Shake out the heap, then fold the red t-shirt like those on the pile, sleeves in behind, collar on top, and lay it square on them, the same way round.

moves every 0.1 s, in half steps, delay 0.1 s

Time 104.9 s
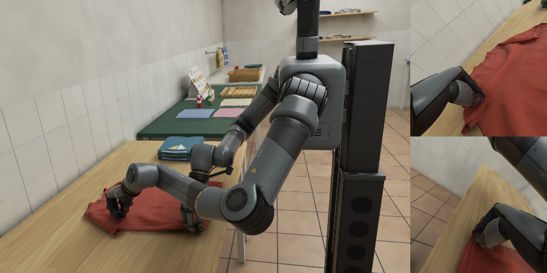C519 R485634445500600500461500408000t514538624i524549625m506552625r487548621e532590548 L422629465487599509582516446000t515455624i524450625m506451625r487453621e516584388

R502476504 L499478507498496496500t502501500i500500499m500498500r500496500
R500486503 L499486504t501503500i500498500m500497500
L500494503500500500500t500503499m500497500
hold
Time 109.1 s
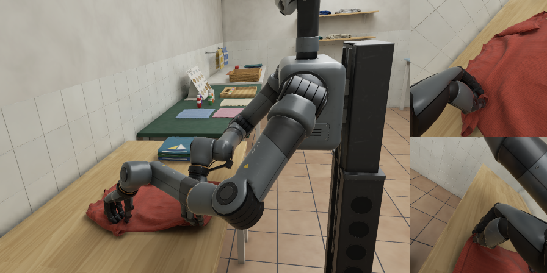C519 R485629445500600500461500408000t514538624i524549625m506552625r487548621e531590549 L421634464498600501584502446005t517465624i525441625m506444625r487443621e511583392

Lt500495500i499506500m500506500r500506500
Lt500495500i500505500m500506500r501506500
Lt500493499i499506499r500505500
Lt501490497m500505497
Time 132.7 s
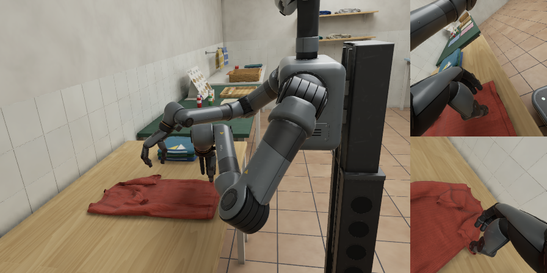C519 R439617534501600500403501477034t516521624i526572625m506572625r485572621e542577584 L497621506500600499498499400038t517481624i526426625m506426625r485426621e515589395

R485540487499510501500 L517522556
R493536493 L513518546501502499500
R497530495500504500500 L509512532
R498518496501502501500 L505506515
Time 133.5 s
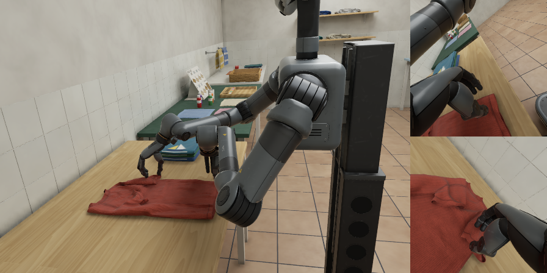C519 R436627532500600500401500484034t516521624i526572625m506572625r485572621e540582577 L500626518501600500496500400038t517481624i526426625m506426625r485426621e513593408

R501512490 L500514500500502500500
R501520490 L501520499
R502526491500500503500 L503524500500504500500
R501528496 L503526500
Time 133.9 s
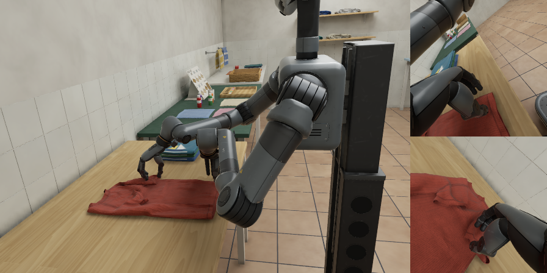C519 R436630530499600500401499484034t516521624i526572625m506572625r485572621e540583576 L501629518501600500495500400036t517480624i526427625m506427625r485427621e513594408

R501526499 L501522501501502501500
R500520500 L501518501501502501500
R500516500 L501514499500502500500
hold
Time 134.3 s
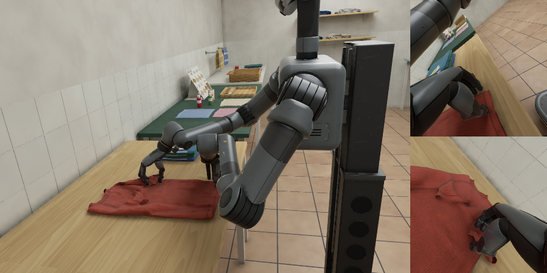C519 R436635530498600500401498483034t516521624i526572625m506572625r485572621e541585575 L501634518500600500492500400036t517480624i526427625m506427625r485427621e514594407

L500502500
hold
hold
Rt501504500i500496500m500497500r500497500 Lt500496500i500503500m500503500r500502500
Rt501506500i499494500m500495500r500495500 Lt500494500i499505500m500505500r500505500
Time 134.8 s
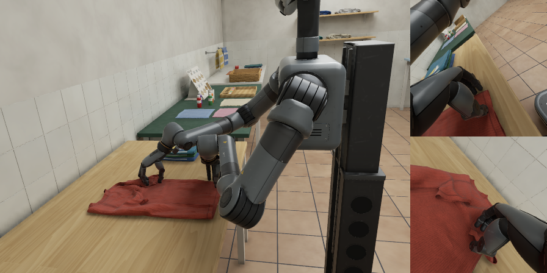C519 R436635530497600500401498483034t516521624i526572625m506572625r485572621e541585575 L501635518500600500492500400036t517480624i526427625m506427625r485427621e514594408

Rm500495500r500495500 Lt500494500i499505500m500505500
Rt500505500i499494500m500495500r500495500 Lt500494500i499506500m500505500r500505500
Rt500504500i499494500m500495500r500495500 Lt500495500i499506500m500505500r500504500
Ri499493499m500495500r500495500 Lt500495500i499506500m500505500r500504500
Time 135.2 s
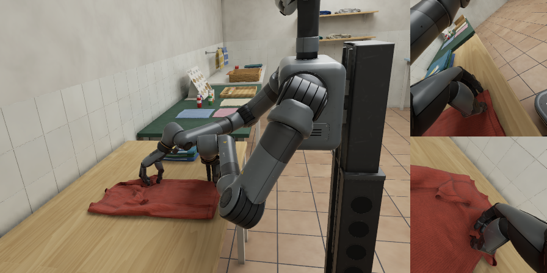C519 R436635529497600500401497483022t517528624i525565625m506566625r486566621e541585575 L501635518500600500492500400022t517472624i525434625m506434625r486433621e514594408

Rt500504500i499493499m500495500r500495500 Lt500494500i499506500m500505500r500504500
Rt500504500i499493500m500495500r500495500 Lt500494500i499506500m500505500r500504500
Rt500504500m500495500r500495500 Lt500494500i499506500m500505500r500504500
Rt500505500i499494500m500495500r500495500 Lt500494500i499506500m500505500r500505500
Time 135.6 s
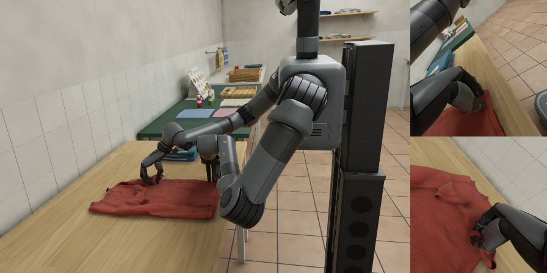C519 R436635529497600500401497483011t517532624i524558625m506560624r486560621e541585575 L501635518500600500492500400009t517466624i525442625m506440625r486438621e514594408

Rt500505500i499493499m500495500r500495500 Lt500494500i499507500m500505500r500505500
Rt500505500i499493499m500495500r500494500 Lt500494499i499507499m500505499r500505500
Rt500506500i499493499m500495500r501494500 Lt500494500i499507499m500506500r500505500
Rt500507500m500495500r501494500 Lt500494500m500505500r500505500
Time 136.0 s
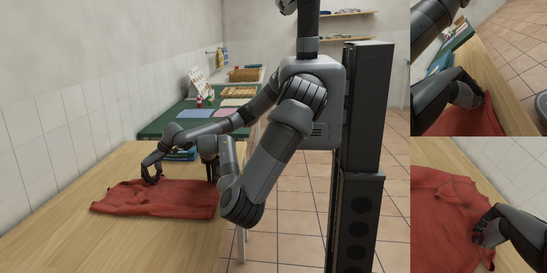C519 R436635529498600500401498483002t517535624i524553625m506555625r487553621e541585575 L501635518500600500492500400000t517460624i524448625m506446624r487444621e514594408

Rt500508499m500494499 Lt500494499m500505500r500505500
Rt500504498i500498499m500494499 Lt501489497i500506498m500502499r501507500
Rt501514496i499493497m500497498 Lt503475490i499514494m500506496
Rt503528490i499486494m500493496 Lt506463482i498521490m500509494r500503500
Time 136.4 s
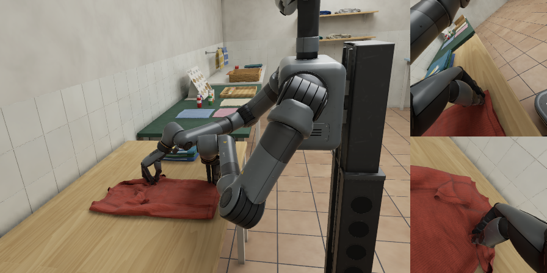C519 R436635529498600500401498483000t516534625i524550625m506551625r487548621e541585575 L501635518500600500492500400000t516459625i524449625m506450625r487451621e514594408

Rt506540481i498480490m500491494 Lt507461479i498523488m500511494
Rt507543479i498478489m500489494
hold
Lm500511494
Rt508540479
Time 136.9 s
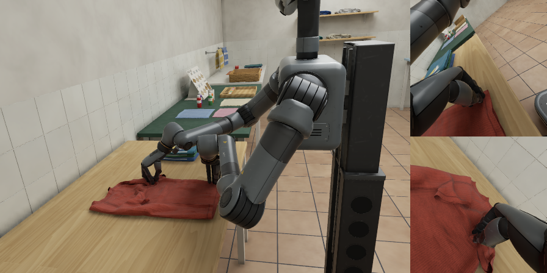C519 R436635530498600500401498483000t514538624i524549625m506552625r487548621e541585575 L501635518500600500492500400000t514454623i524450625m506449625r487452621e514594408

Lt507464481
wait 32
R499492499499502501500 L501492499
R496482496e496494504 L500482497
R493474496499504504500e495492506 L498478496
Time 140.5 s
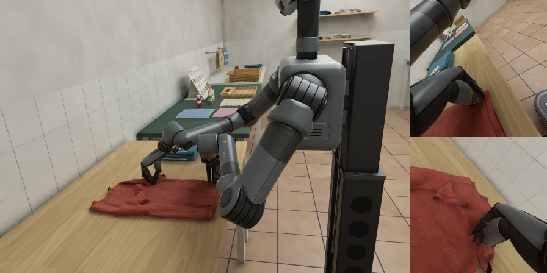C519 R436634529497600499401497484000t514538624i524549625m506553625r487548621e541585575 L501633518500600500492500400000t514454624i524450625m506449625r487452621e514594407

R493470496 L501478496
R494470495499502504500 L501478496
R494472495500502506500 L501480496t502503500i500499500m500501500r500496500
R496484499 L500488497t502504500i500498500m500499500
